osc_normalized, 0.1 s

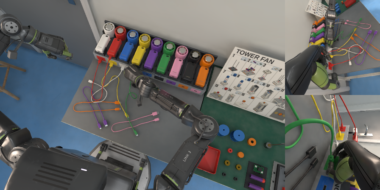R 570 53 33, 71 4 -70, -2 100 4, 4, tips 20 34 106, 19 62 108, 6 46 63, -11 43 56, -22 42 50. L 430 337 222, 0 -1 -100, -28 96 -1, 26, tips 16 -19 106, 16 -75 107, 6 -44 74, -10 -40 66, -21 -39 59. Base. Camera 167 -133 951, 30 10 -95, 35 -94 1

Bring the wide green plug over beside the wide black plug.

[0.011, -0.003, 0.000, -0.017, 0.006, 0.003, 1.00, 0.000, 0.000, 0.000, 0.000, 0.000, 0.000, 0.000, 0.000, 0.000, 0.000, 0.000, 0.000, 0.000, 0.000, 0.000, -0.003, 0.000, 0.001, 0.000, 0.000, 0.000, 0.46, 0.000, 0.000, 0.000, 0.000, 0.000, 0.000, 0.000, 0.000, 0.000, 0.000, 0.000, 0.000, 0.000, 0.000, 0.000, 0.000, 0.000, 0.000]
